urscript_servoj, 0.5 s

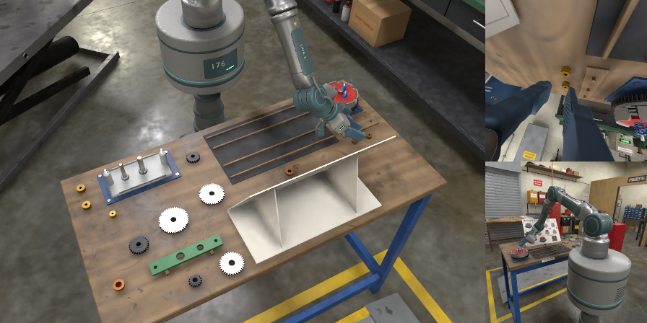R joints -3 60 83 -107 -45 52, 716 198 52, 22 68 -69, -95 31 -1, 27. Torso joints 275. Base. Camera 1384 -624 1084, -55 32 -77, 52 86 -1
servoj([-0.0449, 1.0531, 1.4489, -1.8697, -0.7805, 0.9011])
rq_move(179)
set_torso([0.275])
set_base([0.000, 0.000, 0.0000])

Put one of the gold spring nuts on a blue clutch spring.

servoj([-0.0552, 1.1214, 1.4103, -1.8334, -0.7663, 0.8628])
set_base([0.000, 0.000, 0.0001])
